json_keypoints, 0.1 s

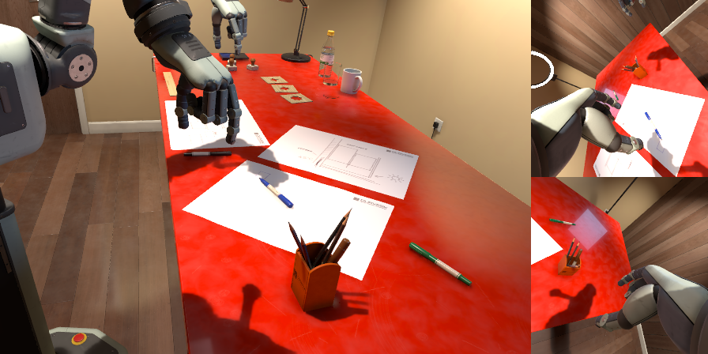R 559 61 322, 0 0 -100, 100 0 0, 41, tips 13 2 104, 13 76 105, 5 37 62, -9 33 55. L 348 416 337, 4 1 -100, -94 34 -3, 41, tips 13 -3 104, 13 -76 105, 5 -37 62, -9 -34 56. Camera 845 -316 525, -40 77 -50, 87 50 7
{"right": {"points": [559.2, 61.4, 442.0, 528.4, 61.2, 322.0, 589.7, 61.2, 321.9], "thumb": [12.9, 2.3, 104.4], "index": [13.2, 75.8, 105.1], "middle": [5.2, 36.8, 62.4], "ring": [-8.6, 33.3, 55.2]}, "left": {"points": [343.3, 414.1, 456.7, 319.0, 426.1, 335.9, 376.2, 405.4, 337.6], "thumb": [12.9, -2.8, 104.4], "index": [13.2, -75.8, 105.1], "middle": [5.3, -36.6, 62.3], "ring": [-8.7, -33.6, 56.0]}}

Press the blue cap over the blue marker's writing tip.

{"right": {"points": [559.2, 61.5, 441.9, 535.5, 61.4, 322.0, 582.6, 61.4, 321.9], "thumb": [12.9, 13.3, 104.4], "index": [13.2, 64.8, 105.1], "middle": [5.3, 37.0, 62.8], "ring": [-8.6, 33.3, 55.1]}, "left": {"points": [358.3, 417.9, 420.4, 347.8, 433.4, 299.6, 385.8, 406.3, 301.9], "thumb": [12.9, -13.8, 104.4], "index": [13.2, -64.8, 105.1], "middle": [5.3, -36.9, 62.8], "ring": [-8.7, -32.9, 56.3]}}
